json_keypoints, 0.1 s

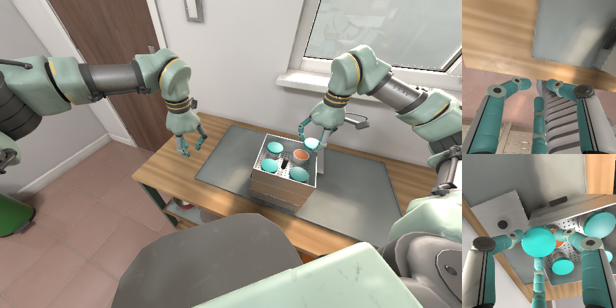R 406 -416 933, 0 -1 -100, -4 100 -1, 55, tips 0 -36 146, 31 18 146, -30 17 146. L 498 3 933, -1 0 -100, 2 -100 0, 31, tips 0 23 146, 21 -12 147, -20 -12 146. Base. Camera 102 -25 1299, 66 -19 -73, -28 -96 0
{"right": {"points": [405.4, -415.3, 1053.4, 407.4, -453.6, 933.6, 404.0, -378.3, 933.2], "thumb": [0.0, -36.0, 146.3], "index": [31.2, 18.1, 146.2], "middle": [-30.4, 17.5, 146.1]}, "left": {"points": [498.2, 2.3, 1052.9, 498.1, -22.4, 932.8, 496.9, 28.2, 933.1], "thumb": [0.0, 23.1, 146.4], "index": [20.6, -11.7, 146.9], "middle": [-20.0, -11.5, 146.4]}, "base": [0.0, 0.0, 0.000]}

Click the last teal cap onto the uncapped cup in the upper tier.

{"right": {"points": [399.0, -381.7, 1053.8, 401.7, -411.0, 933.6, 395.3, -350.8, 934.1], "thumb": [0.0, -33.4, 146.2], "index": [26.7, 15.6, 145.3], "middle": [-26.2, 14.8, 145.1]}, "left": {"points": [498.0, 2.2, 1053.1, 498.0, -22.6, 933.0, 496.8, 28.2, 933.2], "thumb": [0.0, 22.6, 146.0], "index": [20.5, -12.3, 146.2], "middle": [-20.3, -11.5, 146.1]}}
